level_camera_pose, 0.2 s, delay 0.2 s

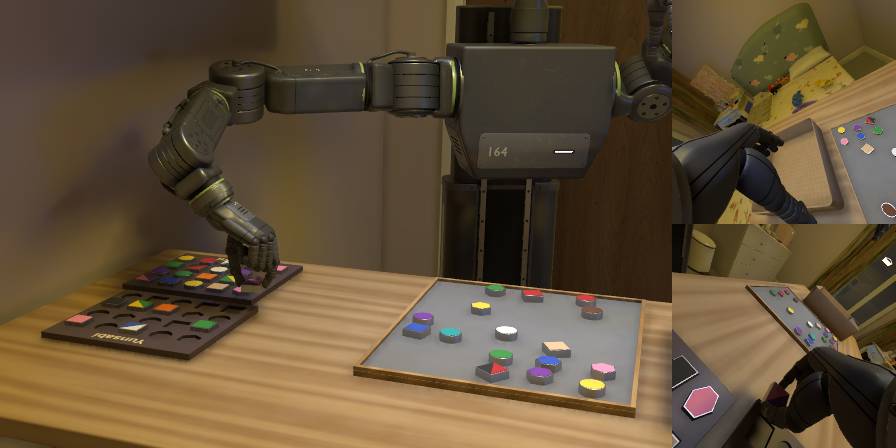R -114 362 1203, 1 100 0, 97 -1 -23, 14, tips 13 20 104, 13 57 105, 6 37 56, -8 35 50, -18 34 46. L 422 42 1145, 0 100 0, -5 0 100, 81, tips 13 10 103, 18 -89 104, 3 -90 105, -11 -90 102, -24 -88 86. Base. Camera 415, 0 23 97, 100 -1 0
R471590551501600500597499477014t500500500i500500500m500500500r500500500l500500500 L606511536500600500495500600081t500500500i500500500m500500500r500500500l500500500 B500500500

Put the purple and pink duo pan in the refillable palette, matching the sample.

R464594549500600500594500465000t501507498i501494499r500499500l500499500 L606510536
